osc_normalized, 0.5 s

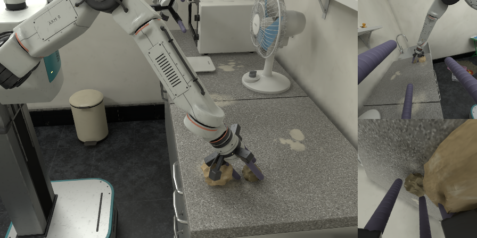R 745 -469 23, 59 0 -80, -80 0 -59, 64. L 576 34 325, 10 -99 -7, -99 -9 -8, 116. Camera 467 -1109 657, 9 82 -56, 99 -11 0

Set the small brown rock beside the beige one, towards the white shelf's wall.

[-0.131, -0.008, 0.361, -0.004, -0.058, -0.003, -0.11, 0.001, -0.007, 0.000, 0.000, 0.000, -0.001, -1.00]
